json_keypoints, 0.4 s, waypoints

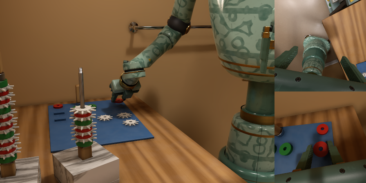R -55 -539 44, -51 -49 -71, -69 72 1, 38. L 349 4 282, 0 0 -100, -1 -100 0, 110. Base. Camera 977 -145 393, -92 -28 -28, -29 96 1
{"right": {"points": [6.3, -480.4, 129.0, -35.6, -559.5, 44.1, -75.3, -517.9, 44.4]}, "left": {"points": [348.6, 3.8, 402.0, 348.2, -60.9, 281.8, 349.3, 69.0, 282.1]}, "base": [0.0, 0.0, 0.000]}

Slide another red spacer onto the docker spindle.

{"right": {"points": [109.3, -435.0, 217.6, 88.4, -517.7, 132.7, 69.7, -510.7, 132.8]}, "left": {"points": [348.8, 3.9, 402.0, 348.3, -60.8, 281.8, 349.4, 69.2, 282.1]}, "base": [-0.1, 0.0, 0.000]}
